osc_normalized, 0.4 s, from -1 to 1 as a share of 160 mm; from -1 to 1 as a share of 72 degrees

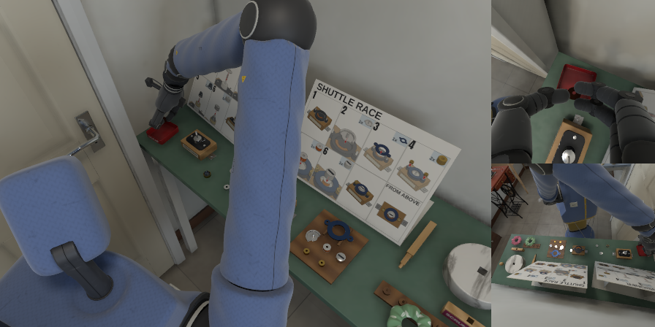R 657 348 89, 0 45 -89, 100 1 1, 6, tips 0 -17 159, 15 11 161, -15 13 161. Base. Camera -47 -351 930, 57 32 -76, 42 -90 -6

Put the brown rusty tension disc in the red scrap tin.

[-0.001, -0.002, -0.041, 0.000, 0.000, 0.000, 1.00, 0.000, 0.000, 0.000, 0.000, 0.006, 0.004, 0.000, 0.006, 0.006, 0.000, 0.000, 0.000]
